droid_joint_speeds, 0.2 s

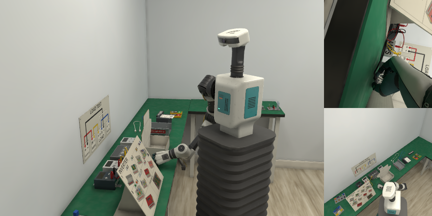R joints -41 24 90 -81 -39 59, 212 -460 11, 12 -85 -51, 99 12 4, 9, tips 15 30 124, 15 64 126, 6 44 74, -10 40 66, -21 39 59. Torso joints 451. Base. Camera 1105 1036 920, -52 -80 -30, -84 54 -1

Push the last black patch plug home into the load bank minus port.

[0.01, 0.00, -0.03, -0.02, 0.01, 0.03, 0.90, 0.000, 0.000, 0.000, 0.000, 0.000, 0.000, 0.000, 0.000, 0.000, 0.000, 0.000, 0.000, 0.000, 0.000, 0.000, 0.000, 0.000, 0.000, 0.00]
